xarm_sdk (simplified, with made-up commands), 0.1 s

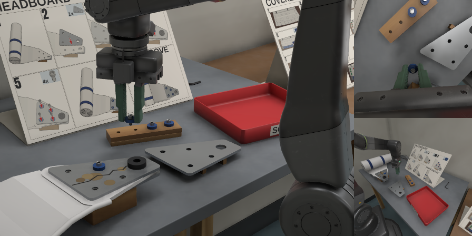R 403 175 96, -1 1 -100, -67 -74 -1, 20. Base. Camera -519 575 530, 81 -44 -40, -47 -88 1
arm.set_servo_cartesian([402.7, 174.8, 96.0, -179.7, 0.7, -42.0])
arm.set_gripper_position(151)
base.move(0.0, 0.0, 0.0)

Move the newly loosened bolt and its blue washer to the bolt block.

arm.set_servo_cartesian([441.4, 152.2, 94.6, -179.8, 0.0, -67.5])
arm.set_gripper_position(0)
